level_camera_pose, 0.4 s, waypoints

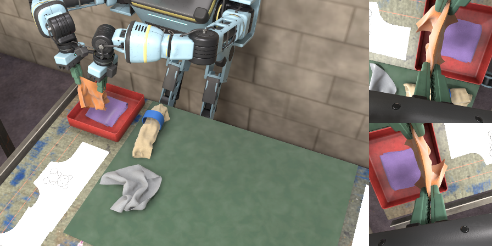R -408 1096 1166, 10 97 -21, -45 -14 -88, 4. L -324 1098 1125, -21 98 -5, 43 14 89, 4. Base. Camera 2158, -3 75 66, 100 3 0
R398774541510597479455486412004 L419775531479598495543514589004 B500500500

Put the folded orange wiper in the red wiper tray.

R396801542486581443462442428000 L417801531464581454536557573000
